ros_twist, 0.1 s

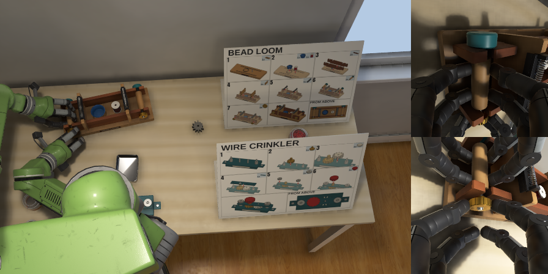R 503 -131 38, 57 -55 -60, -14 -79 59, 22, tips 19 -18 146, 18 20 147, -18 8 144, -18 -8 144. L 575 -139 46, -10 -57 -81, -15 -80 58, 16, tips 18 17 145, 18 -15 145, -18 -15 145, -18 16 145. Base. Camera -194 -292 1469, 34 -15 -93, -40 -91 0

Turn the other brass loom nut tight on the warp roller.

right_twist: {linear: {x: 0.003, y: 0.004, z: -0.012}, angular: {x: 1.47, y: -0.24, z: -0.01}}
right_gripper: {position: 0.006}
right_thumb: {thumb_x: -0.005, thumb_y: -0.009, thumb_z: 0.006}
right_index: {index_x: 0.000, index_y: 0.019, index_z: 0.011}
right_middle: {middle_x: 0.000, middle_y: 0.018, middle_z: 0.012}
right_ring: {ring_x: 0.000, ring_y: -0.017, ring_z: 0.012}
left_twist: {linear: {x: 0.000, y: 0.000, z: 0.000}, angular: {x: 0.00, y: 0.00, z: 0.00}}
left_gripper: {position: 0.001}
left_thumb: {thumb_x: 0.000, thumb_y: 0.000, thumb_z: 0.000}
left_index: {index_x: 0.000, index_y: 0.000, index_z: 0.000}
left_middle: {middle_x: 0.000, middle_y: 0.000, middle_z: 0.000}
left_ring: {ring_x: 0.000, ring_y: 0.000, ring_z: 0.000}
cmd_vel: {linear: {x: 0.000, y: 0.000}, angular: {z: 0.00}}
